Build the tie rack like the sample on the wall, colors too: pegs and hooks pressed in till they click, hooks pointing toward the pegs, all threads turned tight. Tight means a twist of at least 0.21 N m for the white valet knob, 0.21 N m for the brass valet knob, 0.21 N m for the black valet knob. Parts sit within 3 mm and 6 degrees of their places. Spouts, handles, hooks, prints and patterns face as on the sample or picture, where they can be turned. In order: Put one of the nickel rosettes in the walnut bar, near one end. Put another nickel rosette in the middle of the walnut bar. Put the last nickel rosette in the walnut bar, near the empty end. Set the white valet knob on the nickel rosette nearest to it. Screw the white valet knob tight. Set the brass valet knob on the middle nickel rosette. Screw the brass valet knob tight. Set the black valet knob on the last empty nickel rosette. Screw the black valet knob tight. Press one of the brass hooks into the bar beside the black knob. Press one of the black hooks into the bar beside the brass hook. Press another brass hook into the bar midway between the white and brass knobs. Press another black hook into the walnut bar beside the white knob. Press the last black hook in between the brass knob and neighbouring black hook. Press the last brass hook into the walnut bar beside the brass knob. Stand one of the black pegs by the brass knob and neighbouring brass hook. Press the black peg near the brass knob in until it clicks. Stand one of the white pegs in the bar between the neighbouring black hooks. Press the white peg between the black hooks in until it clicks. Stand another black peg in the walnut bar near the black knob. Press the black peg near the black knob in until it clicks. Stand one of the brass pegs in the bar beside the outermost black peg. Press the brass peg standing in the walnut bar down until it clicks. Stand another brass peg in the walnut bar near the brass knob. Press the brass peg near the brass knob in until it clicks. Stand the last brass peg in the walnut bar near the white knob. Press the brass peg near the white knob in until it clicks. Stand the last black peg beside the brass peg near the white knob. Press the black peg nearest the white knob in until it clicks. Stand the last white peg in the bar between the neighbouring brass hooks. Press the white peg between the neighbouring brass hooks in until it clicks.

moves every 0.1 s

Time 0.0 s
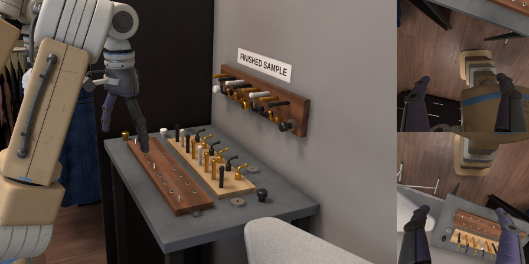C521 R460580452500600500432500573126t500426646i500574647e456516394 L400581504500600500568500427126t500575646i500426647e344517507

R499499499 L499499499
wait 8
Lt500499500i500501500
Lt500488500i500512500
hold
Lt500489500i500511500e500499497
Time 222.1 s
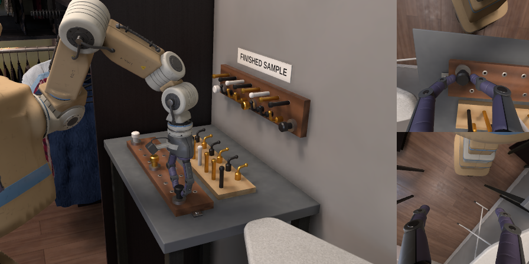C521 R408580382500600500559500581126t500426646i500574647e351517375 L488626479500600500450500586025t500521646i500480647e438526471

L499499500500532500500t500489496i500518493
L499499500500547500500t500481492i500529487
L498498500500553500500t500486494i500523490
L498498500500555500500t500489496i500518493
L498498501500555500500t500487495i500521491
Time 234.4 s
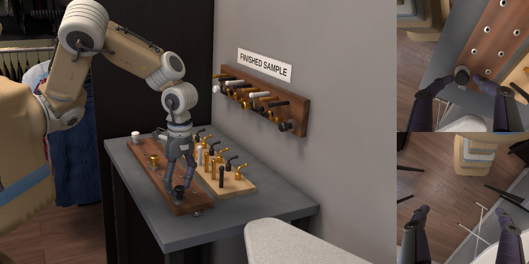C521 R408580382500600500559500581126t500426646i500574647e351516375 L488626479500600500549500587037t500527646i500474646e438527470

L499498500500446500500t500495500i500505500e502500501
L499498500500447500500
L499499500500450500500t500495500e501504495
L499499500500470499500t500495500i500505500
L499498500500494500500t500495500i500505500
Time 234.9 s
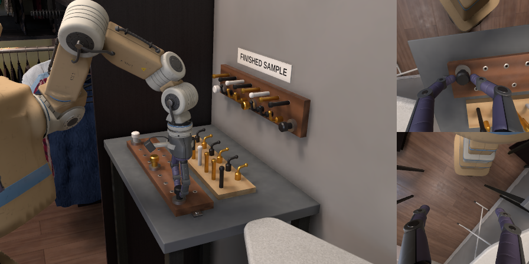C521 R408580382500600500559500581126t500426646i500574647e351517375 L488627479500600500465500594026t500522646i500479646e438527469

L498498500500507500500t500499500
L498499501500516500500t500491497i500512496
L499499500500531500500t500475488i500535482
L499499500500546500500t500462477i500551462
L499498500500551500500t500460473i500554456
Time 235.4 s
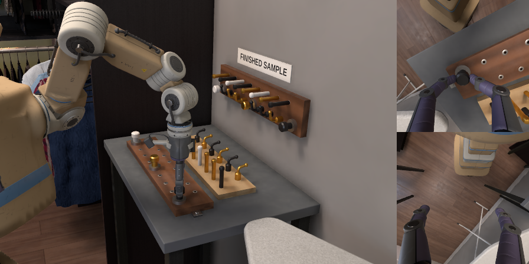C521 R408580382500600500559500581126t500426646i500574647e351517375 L488627479500600500509500600020t500518645i500482646e438529467

L499498500500553500500t500460473i500554455
L499497500500552500500e502504495
L499497500500553500500t500461474
L499497501500553499500e501503496
L498497501500553499500
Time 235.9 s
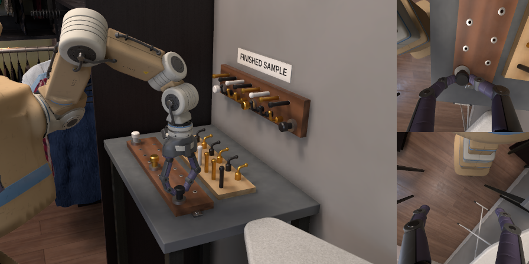C521 R408580382500600500559500581126t500426646i500574647e351516375 L488627479500600500588500547019t500517645i500481646e439531464

L499497501500553500500e501503497
L499497501500553500500
L499497501500553499500
L499497501500552499500e500502497
L499497501500551500500
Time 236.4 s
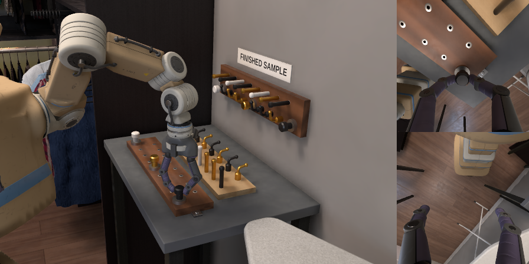C521 R408580382500600500559500581126t500426646i500574647e350516375 L488627479500600500588500452019t500517645i500481646e439533462

L500497502500552500500e500497504
L500497502500552499500
L500497502500552499500e501501499
L500497502500553499500e501499501
L500497501500553500500e501497504
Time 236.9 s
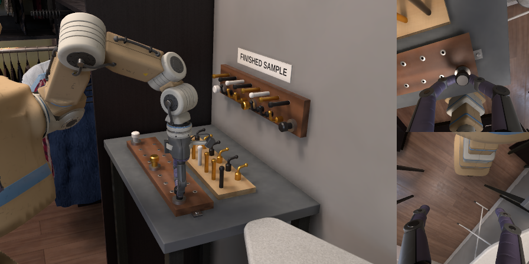C521 R408580382500600500559500581126t500426646i500574647e351516375 L487627479500600500509500400019t500518645i500482646e439533462

L501497501500553500500
L501497501499548500500e502501500
L501497501499530499500
hold
L501497501500502500500
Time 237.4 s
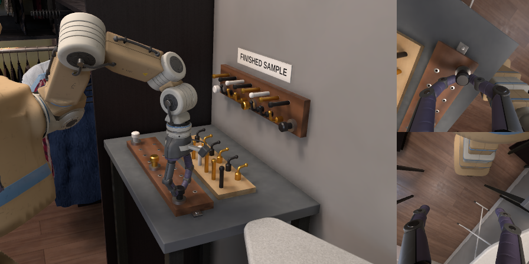C521 R408580382500600500559500581126t500426646i500574647e351516375 L487627479500600500445500416019t500518645i500482646e439533462

hold
hold
L501497501500521499500e501500501
L501497501499544499500e500497504
L501497500499551500500e501497504
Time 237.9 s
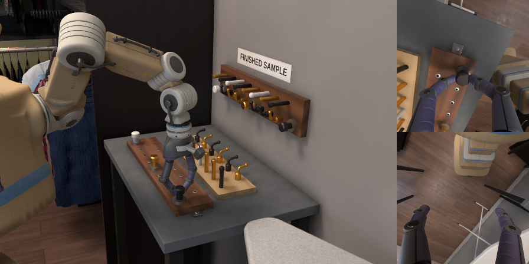C521 R408580382500600500559500581126t500426646i500574647e351517375 L487627479500600500421500438019t500518645i500482646e439533462

L501497500500549500500
L501497500500532500500
hold
hold
hold
Lt500478490i500533483
